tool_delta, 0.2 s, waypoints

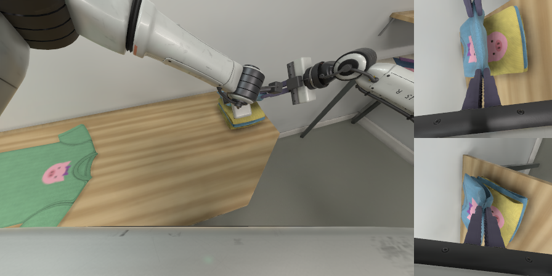R 233 348 471, -44 72 54, 23 67 -71, 6. L 103 348 431, 10 71 70, 23 67 -71, 5. Base. Head 0 54. Camera 1265, 0 81 59, 100 0 0

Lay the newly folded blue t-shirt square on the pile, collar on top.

R500522502500500500499 L499522502500500500495 B500500500 E500500
